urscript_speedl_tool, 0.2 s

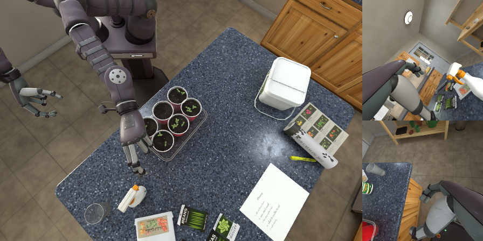R -488 643 280, 78 61 -10, -55 61 -57, 70, tips 15 0 140, 24 85 140, 6 84 140, -9 32 70, -23 32 63. L -95 552 67, 39 75 -54, -4 60 80, 114, tips 15 23 138, 23 -108 141, 7 -108 141, -9 -32 70, -22 -31 63. Camera 834, 4 94 33, 100 -4 0

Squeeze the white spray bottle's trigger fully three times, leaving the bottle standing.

speedl(in_tool([0.000, 0.000, 0.000, 0.00, 0.00, 0.00]), a=5) # right
rq_move(99) # right
set_thumb([0.000, 0.000, 0.000]) # right
set_index([0.000, 0.000, 0.000]) # right
set_middle([0.000, 0.000, 0.000]) # right
set_ring([0.000, 0.000, 0.000]) # right
set_little([0.000, 0.000, 0.000]) # right
speedl(in_tool([0.157, -0.059, 0.047, 0.17, -0.20, 0.70]), a=5) # left
rq_move(0) # left
set_thumb([0.000, 0.000, 0.000]) # left
set_index([0.000, 0.000, 0.000]) # left
set_middle([0.000, 0.000, 0.000]) # left
set_ring([0.000, 0.000, 0.000]) # left
set_little([0.000, 0.000, 0.000]) # left
